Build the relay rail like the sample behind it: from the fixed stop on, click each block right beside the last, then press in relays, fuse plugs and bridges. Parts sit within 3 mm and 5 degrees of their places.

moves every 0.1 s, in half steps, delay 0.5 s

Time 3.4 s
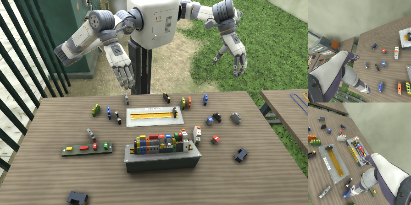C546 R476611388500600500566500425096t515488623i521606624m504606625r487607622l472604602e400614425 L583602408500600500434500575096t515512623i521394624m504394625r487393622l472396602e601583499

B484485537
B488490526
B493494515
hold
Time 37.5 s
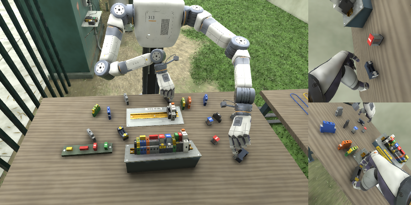C546 R524659416500600500545500411033t515514624i515581625m506543571r490540563l479539557e438644445 L600657337545572447576501565054t515501624i515407625m506456574r490460566l478461560e613606456

R492506426497528501500e505468484
R494556455497516501500m500501497r500501498l500501498
R498584483500506500500
R499582497
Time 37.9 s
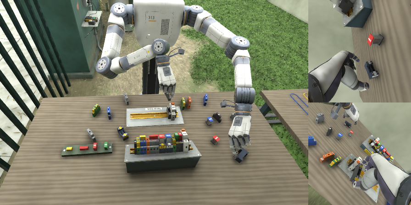C546 R523640401500600500527500404033t516514625i515581625m506543568r490540560l479539554e445631436 L600657337545572447576501565054t515501624i515407625m506456574r490460566l478461560e613606456

R499558502t500521497m500501499r499501499l500501499
R499530502
hold
Rt501521496r500502499
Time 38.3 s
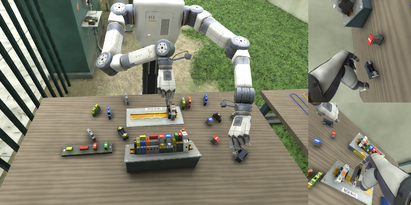C546 R521646388500600501511501401033t515514624i515581625m506544564r490541557l478540552e445630436 L600657337545572447576501565054t515501624i515407625m506456574r490460566l478461560e613607456

hold
hold
R501510503498498499500
R502520504
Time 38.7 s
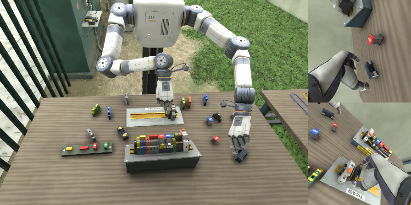C546 R521654388500600501511501401034t515514624i515581625m506545563r490542557l478541551e444634438 L600657337545572447576501565054t515501624i515407625m506456574r490460566l478461560e613606456

R502528504
R503528502
R503524502
R503516499
R501510498
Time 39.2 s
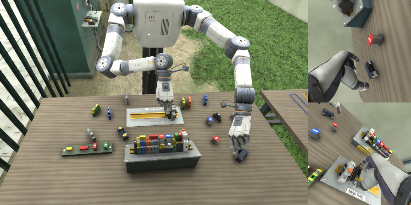C546 R521655389500600500512500401034t514514624i515581625m506545563r490543556l478541551e443635438 L600657337545572447576501565054t515501624i515407625m506456574r490460566l478461560e613607456

R500504500
hold
hold
hold
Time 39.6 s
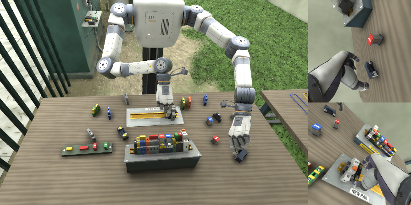C546 R522660389500600500512500401034t514514624i515581625m506545563r490543556l478541551e443637440 L600657337545572447576501565054t515501624i515407625m506456574r490460566l478461560e613607456

hold
R500504500t503532492i504468492
R500506500t504542487i505459487
R500512500i505458487
